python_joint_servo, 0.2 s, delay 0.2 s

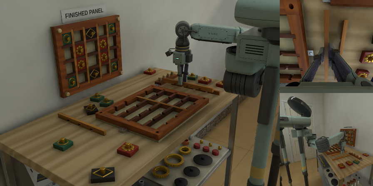R joints 90 98 -77 120 -76 97 31, 582 -195 53, 0 0 -100, 2 -100 0, 11. Torso joints 618. Base. Camera -95 995 548, 57 -73 -38, -79 -61 -3
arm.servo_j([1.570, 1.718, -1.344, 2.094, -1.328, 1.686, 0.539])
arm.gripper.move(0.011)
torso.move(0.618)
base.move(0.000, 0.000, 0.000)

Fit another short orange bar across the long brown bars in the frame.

arm.servo_j([1.470, 1.782, -1.293, 2.145, -1.241, 1.679, 0.715])
arm.gripper.move(0.000)
